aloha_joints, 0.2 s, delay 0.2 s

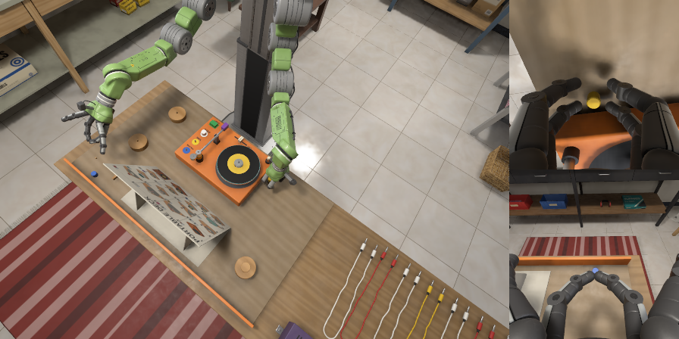R joints -6 12 44 49 159 58 -99, 784 -141 218, 82 1 -58, 2 -100 0, 126, tips 18 -98 131, 18 104 128, -18 7 145, -18 -7 146. L joints 39 -17 62 51 140 119 -89, 395 452 42, -1 0 -100, 98 -18 -1, 33, tips 19 24 146, 18 -25 147, -18 -25 147, -18 25 147. Torso joints 826. Base. Camera 873 589 1114, -39 -19 -90, -61 78 10
[0.680, -0.292, 1.082, 0.887, 2.439, 2.069, -1.559, 0.26, 0.019, 0.024, 0.146, 0.018, -0.025, 0.147, -0.018, -0.025, 0.147, -0.018, 0.025, 0.147, -0.104, 0.213, 0.761, 0.850, 2.777, 1.017, -1.733, 1.00, 0.018, -0.098, 0.131, 0.018, 0.104, 0.128, -0.018, 0.007, 0.145, -0.018, -0.007, 0.146, 0.826, 0.000, 0.000, 0.000]

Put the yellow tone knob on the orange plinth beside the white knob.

[0.680, -0.283, 1.049, 0.888, 2.461, 2.029, -1.537, 0.26, 0.019, 0.024, 0.146, 0.018, -0.025, 0.147, -0.018, -0.025, 0.147, -0.018, 0.025, 0.147, -0.104, 0.212, 0.761, 0.850, 2.777, 1.017, -1.733, 1.00, 0.018, -0.098, 0.131, 0.018, 0.104, 0.127, -0.018, 0.005, 0.145, -0.018, -0.005, 0.145, 0.826, 0.000, 0.000, 0.000]
